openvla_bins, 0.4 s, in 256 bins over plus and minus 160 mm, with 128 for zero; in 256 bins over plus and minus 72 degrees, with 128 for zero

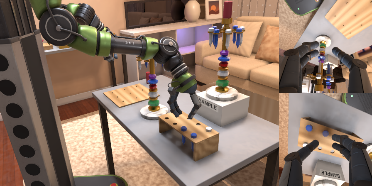R 161 73 831, 8 92 38, -80 -17 58, 31, tips 0 -25 146, 12 23 147, -12 23 146. L -133 -179 1147, 38 90 22, 42 -38 82, 31, tips 0 25 145, 12 -24 147, -12 -24 147. Base. Camera 538, -7 -92 -39

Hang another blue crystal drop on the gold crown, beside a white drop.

128 129 128 128 128 128 62 128 128 128 128 128 128 128 128 128 128 128 128 128 128 128 62 128 128 128 128 128 128 128 128 128 128 128 128
